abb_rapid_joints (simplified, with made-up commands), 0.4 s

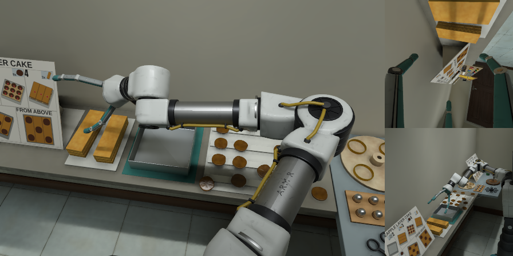R joints 102 36 -101 123 58 -26 -39, 577 181 1025, 29 82 -50, -88 43 20, 175, tips 0 -96 200, 83 48 200, -83 48 200. Torso joints 277. Base. Camera 8 -210 1610, 64 9 -77, 11 -99 -2
MoveAbsJ [101.7,35.7,-101.0,122.5,57.7,-26.1,-39.3], v10, fine, tool0;
g_MoveTo 174.9;
Set_thumb [0.0,-96.2,199.6];
Set_index [83.3,48.0,199.6];
Set_middle [-83.3,48.0,199.6];
Set_torso [277.3];
Set_base [0.0,0.0,0.0];

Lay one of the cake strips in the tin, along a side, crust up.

MoveAbsJ [110.9,18.1,-105.9,104.6,85.4,-47.1,-27.3], v300, fine, tool0;
Set_index [83.2,47.9,199.6];
Set_middle [-83.2,48.0,199.6];
